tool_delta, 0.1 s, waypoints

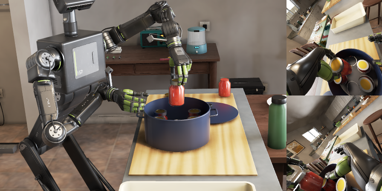R -28 605 1709, 99 8 -15, -15 -6 -99, 86, tips 15 -4 124, 21 97 125, 4 97 125, -13 98 121, -28 98 106. L 115 554 1770, -5 100 2, -40 -3 92, 50, tips 16 -14 124, 24 -80 125, 6 -78 125, -10 -43 56, -22 -42 51. Base. Camera 1634, -2 33 94, 100 5 0

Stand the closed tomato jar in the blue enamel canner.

R493562471478499501501t500500500m500500500r500501500l500500500 L535441555501500449484t503463490i498518497m500517495r500500500l500500500 B500500500
